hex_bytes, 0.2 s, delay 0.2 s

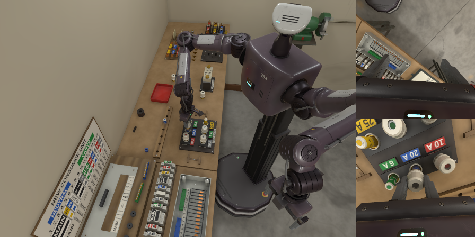R -1 1143 897, 0 100 0, -46 0 -89, 33. L 283 779 260, 0 100 0, 43 0 -90, 110. Base. Camera 1249, -4 77 63, 100 5 0

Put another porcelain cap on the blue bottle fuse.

80180080A800800800FFF800800800800800800000800800800
